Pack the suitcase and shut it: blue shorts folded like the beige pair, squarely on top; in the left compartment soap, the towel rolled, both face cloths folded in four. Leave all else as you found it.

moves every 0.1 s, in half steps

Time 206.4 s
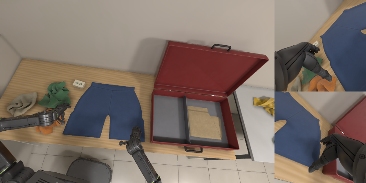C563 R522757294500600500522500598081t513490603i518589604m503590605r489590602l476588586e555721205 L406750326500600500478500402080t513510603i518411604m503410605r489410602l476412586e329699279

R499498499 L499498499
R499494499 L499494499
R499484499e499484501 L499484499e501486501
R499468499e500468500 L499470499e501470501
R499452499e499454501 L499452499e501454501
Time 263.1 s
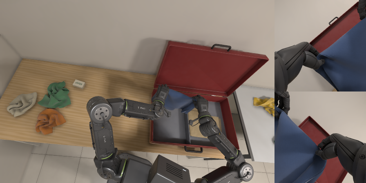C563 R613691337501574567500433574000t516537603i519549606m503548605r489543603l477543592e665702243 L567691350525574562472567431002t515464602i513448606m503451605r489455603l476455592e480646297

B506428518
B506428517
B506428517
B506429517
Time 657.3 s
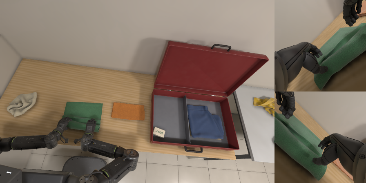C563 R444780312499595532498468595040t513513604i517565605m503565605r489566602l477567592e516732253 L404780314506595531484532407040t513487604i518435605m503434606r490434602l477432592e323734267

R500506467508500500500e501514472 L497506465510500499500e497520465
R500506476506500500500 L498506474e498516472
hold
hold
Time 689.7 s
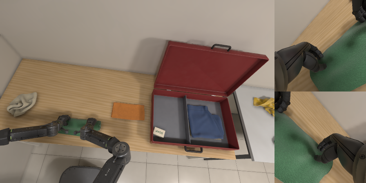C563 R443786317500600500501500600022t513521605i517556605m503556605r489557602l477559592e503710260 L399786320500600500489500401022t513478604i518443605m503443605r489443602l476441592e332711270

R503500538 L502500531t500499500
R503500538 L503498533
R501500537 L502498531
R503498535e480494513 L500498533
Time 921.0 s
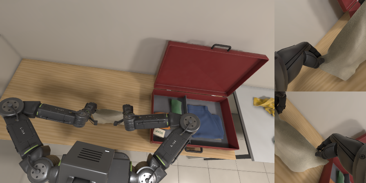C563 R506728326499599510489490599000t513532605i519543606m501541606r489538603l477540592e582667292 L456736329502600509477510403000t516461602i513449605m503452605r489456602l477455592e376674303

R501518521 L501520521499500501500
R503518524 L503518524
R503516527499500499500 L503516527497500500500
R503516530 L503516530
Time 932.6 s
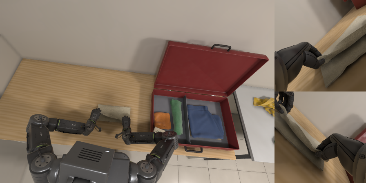C563 R506788329495590544490456589002t513532604i518547606m504548605r488548603l476549593e576723281 L456788340510590542479543412005t516466602i516448605m503448605r489450602l477448592e384717297

Rt499487500i499514500m499512500r501509499 Lt495518503i503494500m500492500l501494500
Ri499509500m499507500r501506499l501506499 Lt497513501m500495500l500495500
Rt500496500i500503499m499501499 Lt499504500i500498500m500499500
Ri500499499 Lt500499500
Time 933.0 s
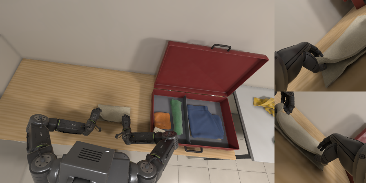C563 R506788329495590544490456589024t512521604i517558605m503557605r489556602l477558592e576723281 L456788340510590542479543412025t512480604i518443605m503443605r489443602l477442592e384717297

Rt500501500l500501500 Lt501498500
Rt500501500
R500498497 L500498497
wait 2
R500498497
R499496493497500500500t500494500i500506500m500506500r500506500l500506500 L499498496497500500500t500506500i500494500m500494500r500493500l500493500
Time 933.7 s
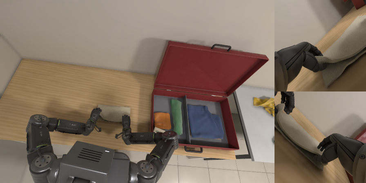C563 R506788328495590544490456589023t512522604i517557605m503557605r489557602l477559592e577723281 L456788340510590542479543412023t513478604i517443605m503443605r489443602l477441592e384717297

R499494487494500500500t500493500i500507500m500507500r500507500l500507500 L499496496491498502500t500510500i500490500m500490500r500490500l500490500
R499492484492500500500 L500494494486498502500t500509500
R499492482489500500500 L500494494481498503500
R498492480487500498500 L500494494480498505500
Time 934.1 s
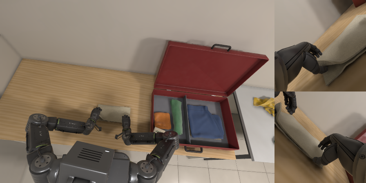C563 R506787326495592539490461591036t512515604i517564605m503564605r489564602l477566592e577722280 L456788339508593535479536409041t513488604i517433605m503433605r489434602l477432592e383716297

R498492480487500498500 L499494493480496505500
R498490480487500498500 L500494492479496506500
R498490480487500498500 L500494492477496505500e505478517
R497482481487498498500t500495500i500505500m500505500r500506500l500506500 L502494493479498503500t500502500i500498500m500498500r500498500l500498500
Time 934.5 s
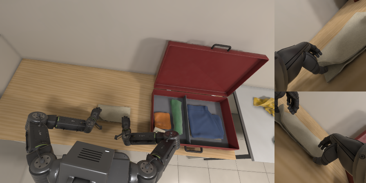C563 R505786323496595532490467594036t512515604i517564605m503564605r489564602l477566592e578721280 L456787338505597524480524405042t513488604i517433605m503433605r489433602l477431592e383713299

R493470487485498498500t500493500i500507500m500507500r500507500l501505500 L502492496481498503500
R490456493482496498500 L501492499483496502500r500498500
R490448495480496496500l500503500e508462523 L501490501484496504500
R490444495480496496500e505460526 L500492503484496504500
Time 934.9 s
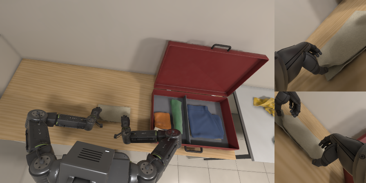C563 R504779321497597523488477597050t512508604i517571605m503571605r489571602l477572592e580717282 L456786338503599514482514403046t513490604i517431605m503431605r489431602l477429592e384710301

R489444497480496496500e503458527 L499490501484496504500
R490452495482496498500 L500492500486496502500
hold
R497486497
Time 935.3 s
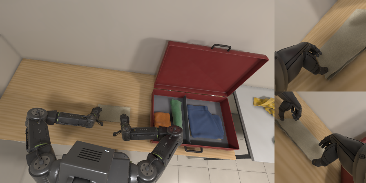C563 R503773321498599514486486598050t512508604i517571605m503571605r489571602l477573592e580711286 L456786338501600507484507402046t513490604i517431605m503431605r489431602l477429592e385708303

hold
hold
hold
R495498507499490499500t500495500i500505500m500505500r500505500l501502500 L489484497499504501500t500502500i500498500m500498500r500498500l500498500
R489498515497478500500 L478470496496506501500
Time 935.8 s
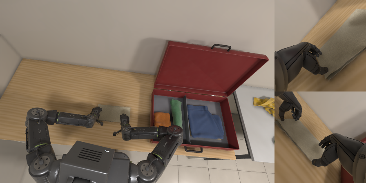C563 R503772321498599513484487598051t512507604i517572605m503571605r489572602l477574592e580711286 L456785338501600507483507402046t513490604i517431605m503431605r489431602l477429592e384708303

R486498521496468498500l500502500 L468458494496508501500
R485498522496466498500l500502499 L463456493494508500500
R485498522494464497500 L463454493494510500500
R485498522494464497500 L465456491493510501500e462452486
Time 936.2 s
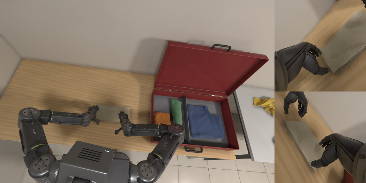C563 R500772325497599510467489594060t512503604i518576605m503575605r489576602l478575592e581707288 L450778337501600504479504402049t512492604i517429605m503430605r489429602l477427592e378702300

R483498523494464500500l499503499 L465456491493510501500
R483500523494464500500t500498500i500502500m501502500r500503500l499505498 L466458493494510503500
R482502522496464498500t500496500i500504500m501504500r500505500l499506498e486466526 L466462493496510501500
R479504522497462497500 L468466492499512501500
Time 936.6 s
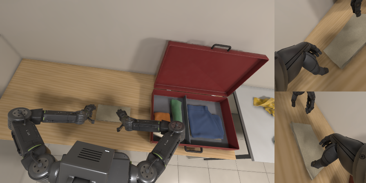C563 R498773329496600506448493585063t512502604i518577605m504577605r489578602l477576591e580702291 L445772336500600501473501404049t512492604i517429605m503430605r489429602l477427592e372695297

R478506520497460497500l499504498 L468470492499512501500
R477506519497458497500 L468474492500512500500
R477508519497458497500 L469476493500512500500
R477508519497460497500 L469476493500514500500
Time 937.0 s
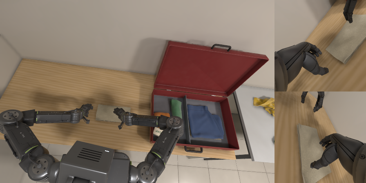C563 R494774332497600504430495571067t512499604i518579605m504579605r489580602l477578591e576696296 L439767335500600500466500406049t512492604i517429605m503430605r489429602l477427592e366690292

R475508520497460497500 L469476493500514500500
R475508520497460497500 L468476492500514500500
R474508519497458497500 L469476490500514500500
R477508519497458497500 L471476492500514500500
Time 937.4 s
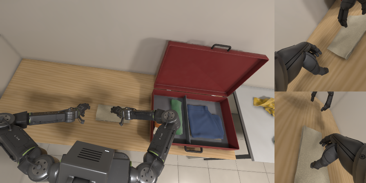C563 R490776335498600501415498553067t512499604i518579605m504579605r489580602l477578591e568689303 L434764334500600500459500409049t512492604i517429605m503430605r489429602l477427592e361687287

R477510519497460497500 L472478493500512500500
R479512519500462497500 L475480493500512500500
R484512518501468499500e400452533 L482484495
R490516512501472499500e428480520 L490488495
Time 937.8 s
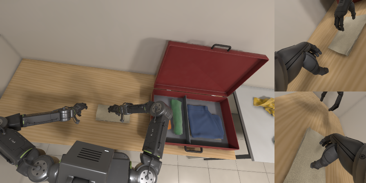C563 R486778339499600501406499534067t512499604i518579605m504579605r489580602l477578591e551677311 L430760333500600500453500412049t512492604i517429605m503430605r489429602l477427592e358684282

R494520505499476499500e456504511 L496492496
R497528503497474497500e470522506 Le501494501
R497534503499472499500e473534506
R497536503500470497500e474540505
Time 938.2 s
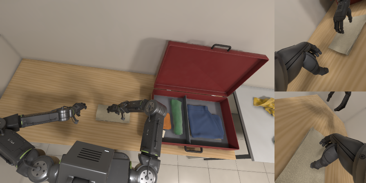C563 R485782340500600500402500519067t512499604i518579605m504579605r489580602l477578591e545679312 L429760333500600500452500412049t512492604i517429605m503430605r489429602l477427592e357683281

R496536501500472500500e474544505
R496532501500480500500e480538502
R499530501e489536500
R499526499e496534498
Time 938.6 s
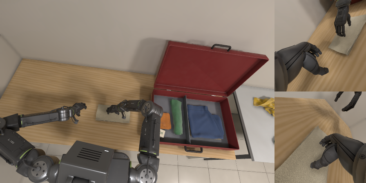C563 R484788341500600499400500507067t512499604i518579605m504579605r489580602l477578591e542685313 L429760333500600500453500412049t512492604i517429605m503430605r489429602l477427592e357683281

R500522500
R501522499
R501520499
R500514497
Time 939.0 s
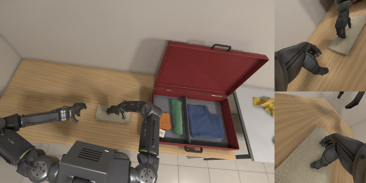C563 R484792341500600499400500506067t512499604i518579605m504579605r489580602l477578591e542690312 L429760333500600500453500412049t512492604i517429605m503430605r489429602l477427592e357683281

hold
Rt501500500m499501500
R503504497
Rt501500500
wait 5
Rt501505501i500497501m500499501r500494500l500498501
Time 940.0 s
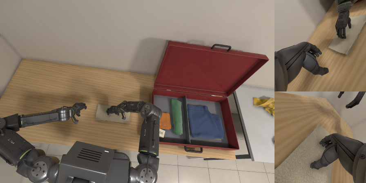C563 R484792341500600500400500506068t512499604i517579605m503579605r489580602l477578591e542690312 L429760333500600500453500412049t512492604i517429605m503430605r489429602l477427592e357683281

Rt501515501i500492501m500496500r500493500l500497501
Rt501524499i500487500m500493500
Rt502529497i500484500m500492500
Rt502529494i500482499m500490500r500496500l500497500
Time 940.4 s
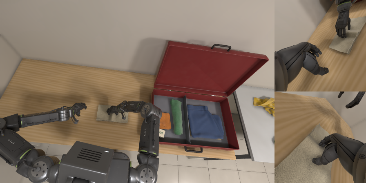C563 R484792341500600500400500506043t513517605i517570606m504574605r489574602l477575592e542690312 L429760333500600500453500412049t512492604i517429605m503430605r489429602l477427592e357683281

Rt501519495i500484498m500488499r500491500l500492500
Rt500508497i500490498m500492499
R503504497t499491502i500500499m500499500r500497500l499499500 L503498497
Rt499478504i500509501m500506501r500504500l500505500
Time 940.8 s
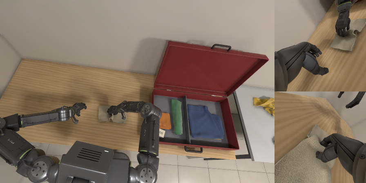C563 R484792341500600500400500506017t514532601i517560604m504564604r489566602l477567592e542690312 L429760333500600500453500412049t512492604i517429605m503430605r489429602l477427592e357683281

Rt499475504i500512501m500507501r500506500
Rt499477502i500512501m500508501l500503500
Rt500482500i500510500l500501500
Rt500486499i500508500m499504501
